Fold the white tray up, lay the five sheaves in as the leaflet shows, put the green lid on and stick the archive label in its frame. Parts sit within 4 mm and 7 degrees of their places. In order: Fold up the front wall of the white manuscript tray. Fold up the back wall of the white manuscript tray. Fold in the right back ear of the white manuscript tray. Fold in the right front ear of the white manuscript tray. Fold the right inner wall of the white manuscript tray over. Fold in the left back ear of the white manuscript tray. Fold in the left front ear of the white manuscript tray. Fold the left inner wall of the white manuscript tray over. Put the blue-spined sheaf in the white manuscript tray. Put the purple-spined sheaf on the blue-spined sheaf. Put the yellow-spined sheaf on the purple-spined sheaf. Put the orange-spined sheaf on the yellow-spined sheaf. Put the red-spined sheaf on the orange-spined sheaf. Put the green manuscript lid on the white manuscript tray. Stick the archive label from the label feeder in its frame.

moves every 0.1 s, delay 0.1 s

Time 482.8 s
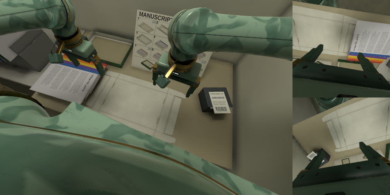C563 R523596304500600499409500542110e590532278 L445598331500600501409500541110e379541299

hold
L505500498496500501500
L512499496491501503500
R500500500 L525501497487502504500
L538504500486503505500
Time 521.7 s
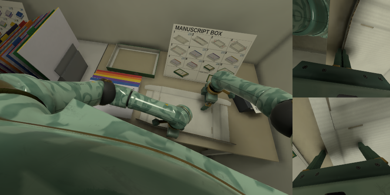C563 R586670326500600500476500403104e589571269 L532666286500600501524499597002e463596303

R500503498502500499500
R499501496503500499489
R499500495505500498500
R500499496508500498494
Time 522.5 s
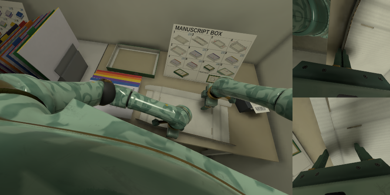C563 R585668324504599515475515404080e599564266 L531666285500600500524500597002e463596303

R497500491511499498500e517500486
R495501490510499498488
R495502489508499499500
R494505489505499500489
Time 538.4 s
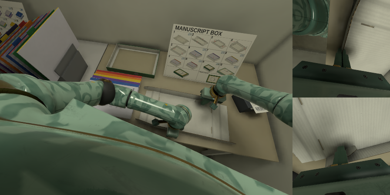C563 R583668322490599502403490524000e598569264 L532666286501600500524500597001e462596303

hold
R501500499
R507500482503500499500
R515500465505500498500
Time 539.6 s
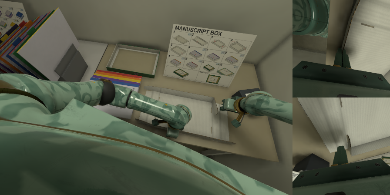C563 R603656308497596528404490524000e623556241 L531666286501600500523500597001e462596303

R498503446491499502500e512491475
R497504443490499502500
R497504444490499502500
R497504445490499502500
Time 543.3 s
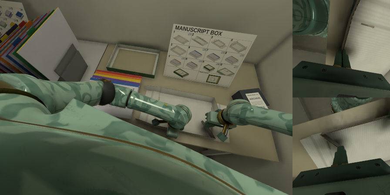C563 R579658287490599503404490524000e622557242 L531666285501600500524500597001e462596303

R543492503502500506500
R545493502502500506500
R544492503501500506500
R540492503501500506500
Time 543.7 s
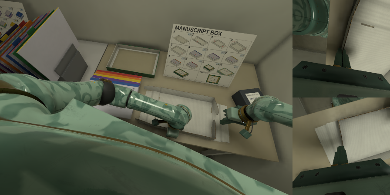C563 R596653288482598505405482524000e627553233 L531666286501600500524500597001e462596303

R524495502
R510498500501500501500
hold
R499500500
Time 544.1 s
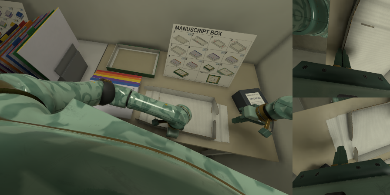C563 R608651289477597506406476524000e628553229 L531666286501600500524500597001e462596303

hold
hold
hold
R501481501500499503500e503490498 L497491500499500495500
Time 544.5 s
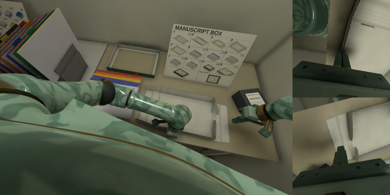C563 R608651289477597506406476524000e629553229 L531666286501600500524500597001e462596303

R502463503501499505500e507480490 L495482501497500489500
R503454505502500506500 L494477501496500486500
R502454504501500507500 L494477501496500486500
R503454504501499507500 L494477501497500487500
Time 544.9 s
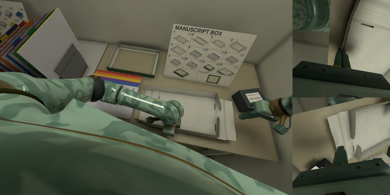C563 R609636291470595508408469523000e631547225 L530659286516599496524500597001e454596306

R503455504501499507500 L494477501497500486500
R497459504501499507500 L492476502496500485500
R492467503501500506500 L490475503496499484500
R493493501 L492484502497500489500
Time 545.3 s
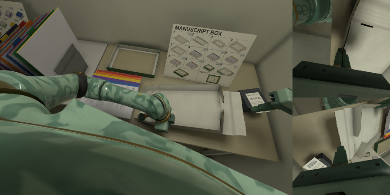C563 R609618293461592510411460521000e632541221 L527649287536593492524500597001e439594309

R496518500500500502500 L497494500
R493525502
R488519504 L501501499
R489515502 L502505499500499503500
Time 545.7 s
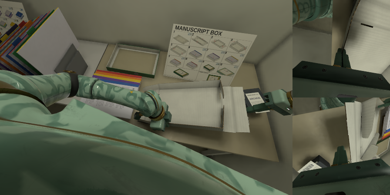C563 R605624293458590510412457522000e632543222 L525646287541590490524500597001e432592309

R494516500501500501500e498506506 L504510498501500506500
R500517500501500502500 L506512498502500508500
R502517500501500503500 L507512499502500508500
R500518500500500501500 L506512499502500508500
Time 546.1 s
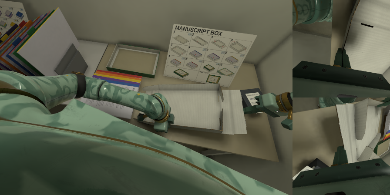C563 R604631294457590510413456521000e631546224 L527651286533594492523500597001e438594309

R498520499 L505513499502500508500
R498521499500500498500 L505514498502500508500
R499521500499500497500 L506514499502500509500
R497522501499500494500 L505514499502501509500
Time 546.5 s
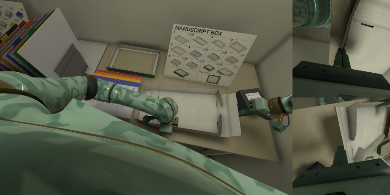C563 R604640294458590510413457521000e630550226 L529657286521598495523500597001e448595308

R496522501498500492500 L503514499502501508500
R494521501498500491500 L502513499502500507500
R493521501498500490500 L502512499502500507500
R490515501497500488500 L502509499501500505500
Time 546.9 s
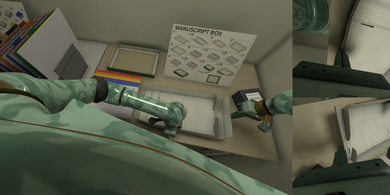C563 R602649294468595507408467523000e628554231 L531663286508600498523500597001e457596305

R487509502497500487500e493493522 L502506499501500504500
R485505503497500486500 L501505500500500502500
R484504504497500486500 L501505500500500501500
R481501504497500487500
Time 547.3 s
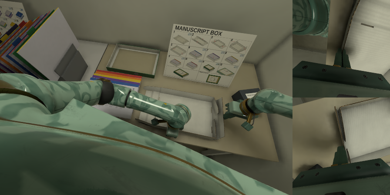C563 R597653295486599503404486524000e625552240 L531666286501600500523500597001e462596304

R479497505497500488500
R484498503
R489501502499500498512 L500500500500500500500
R496505500
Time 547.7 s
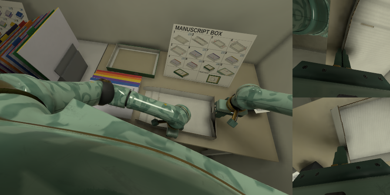C563 R591653297500600500403500524000e620551249 L531666285502600500523500597001e462597303

R499508499500499501529
R500510499 L501499499
R499509499500500500508
R500510499
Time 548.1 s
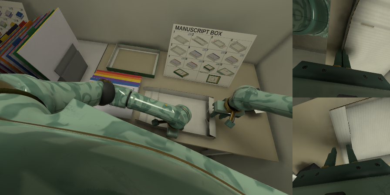C563 R591656297500600500403500523039e619553250 L531666286501600500522500597001e462597303

R500510499
R500509500
R501508500
R505506499
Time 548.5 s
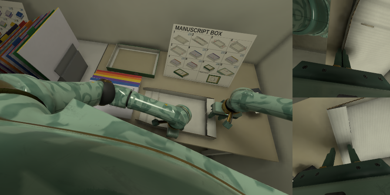C563 R590660297500600500403500523039e618555251 L531666286501600500523500597001e462597303

R509505498500500500496
R507506498
R505508499500500499497
R504511499
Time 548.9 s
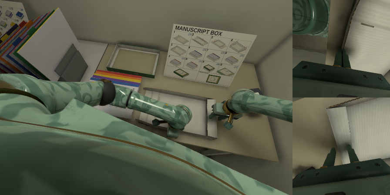C563 R592661297498600500403498523035e618557250 L532666286501600501523499597001e463597303

R504512499
R504512499500501498496
hold
hold
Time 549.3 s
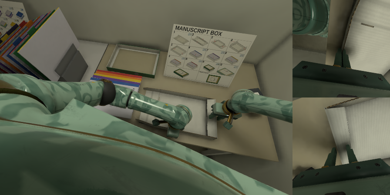C563 R591662297498600501403498523031e618557250 L532666286501600501523499597001e463597303

hold
R501509500499500497500
R497506500
R495505501
hold
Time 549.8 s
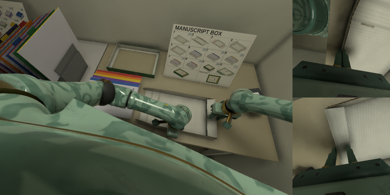C563 R590662297499600500403499523030e617557251 L532666286501600501523499597001e462597303

R500502499
R505499498500500499503
R509498498
R510499498500500500503
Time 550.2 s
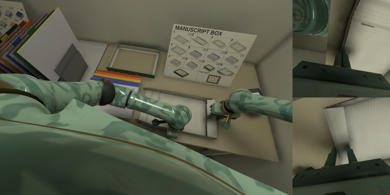C563 R591661297500600500403500523033e617557251 L532666285501600500523500597001e462597303

R506503499
R502507499
R497507500e495502506
R492507501500501499495
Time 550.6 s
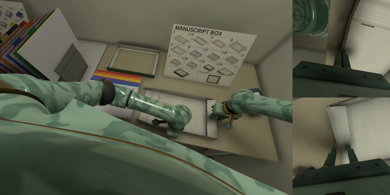C563 R592662297499600500403499523034e618557250 L532666286501600500523499597001e463597303

R493507501
hold
hold
hold
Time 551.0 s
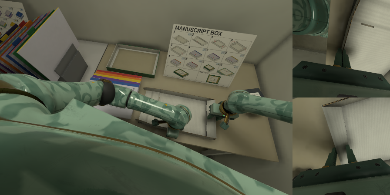C563 R590664297499600500403500524029e616558252 L531666285501600500523500597001e462597303

R501504500
R501507500
R501509499
R501509499
